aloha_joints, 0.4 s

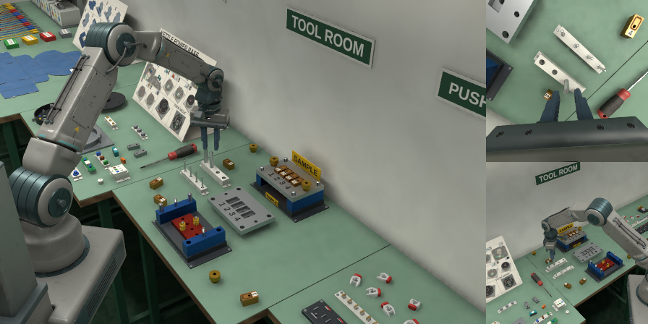R joints 15 45 -15 84 13 53 -33, 597 -247 102, 0 1 -100, 2 100 1, 25. Torso joints 511. Base. Camera -789 -606 943, 83 15 -53, 18 -98 0
[0.270, 0.783, -0.255, 1.457, 0.230, 0.933, -0.569, 0.22, 0.511, 0.000, 0.000, 0.000]

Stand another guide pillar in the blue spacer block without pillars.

[0.271, 0.790, -0.252, 1.462, 0.232, 0.918, -0.571, 0.22, 0.511, 0.000, 0.000, 0.000]
